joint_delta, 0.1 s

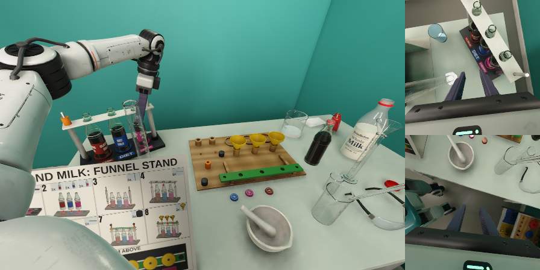R joints 126 58 -113 127 107 -74 11, 377 -190 197, 12 16 -98, 81 -59 0, 42. L joints 117 56 -119 58 -88 106 -48, 460 575 221, -23 22 -95, 69 72 0, 44. Torso joints 392. Base. Head 36 35. Camera 141 52 528, 66 48 -57, 59 -81 0

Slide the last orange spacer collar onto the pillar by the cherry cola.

R500500500500500500499500 L459450518509523481551500 B500500500
